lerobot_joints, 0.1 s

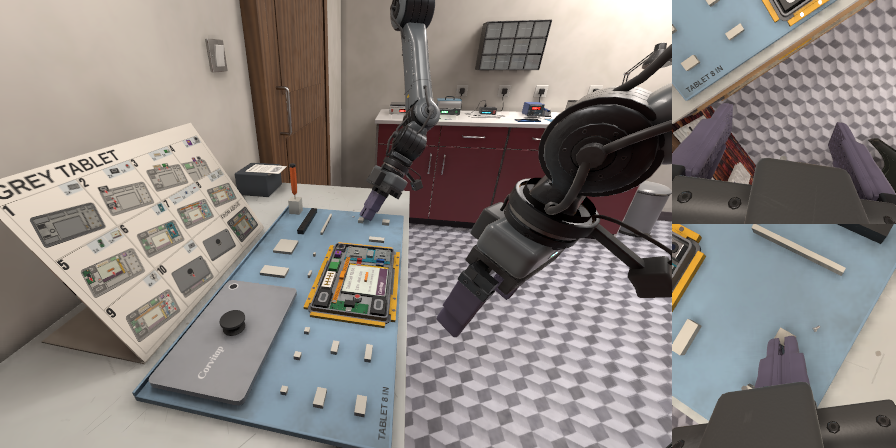R joints 26 49 -118 88 33 -23 61, 234 -237 29, 48 29 -83, 52 -85 0, 3. L joints -57 20 -3 122 -24 -46 -12, 110 213 137, 18 -22 -96, -77 -64 0, 94. Torso joints 727. Base. Camera 254 511 395, 7 -88 -47, -100 -8 -1
{"right_j1.pos": 25.6, "right_j2.pos": 48.6, "right_j3.pos": -118.4, "right_j4.pos": 88.4, "right_j5.pos": 32.6, "right_j6.pos": -22.9, "right_j7.pos": 60.7, "right_grip.pos": 4, "left_j1.pos": -57.2, "left_j2.pos": 19.5, "left_j3.pos": -3.1, "left_j4.pos": 121.9, "left_j5.pos": -23.6, "left_j6.pos": -46.3, "left_j7.pos": -11.6, "left_grip.pos": 99, "t1.pos": 726.7, "forward.pos": 0.0, "left.pos": 0.0, "turn_left.pos": 0.0}

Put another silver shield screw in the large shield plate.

{"right_j1.pos": 25.5, "right_j2.pos": 48.3, "right_j3.pos": -118.3, "right_j4.pos": 88.1, "right_j5.pos": 32.2, "right_j6.pos": -22.7, "right_j7.pos": 61.1, "right_grip.pos": 1, "left_j1.pos": -57.3, "left_j2.pos": 19.6, "left_j3.pos": -3.0, "left_j4.pos": 122.0, "left_j5.pos": -23.7, "left_j6.pos": -46.2, "left_j7.pos": -11.5, "left_grip.pos": 99, "t1.pos": 726.5, "forward.pos": 0.1, "left.pos": 0.0, "turn_left.pos": 0.0}
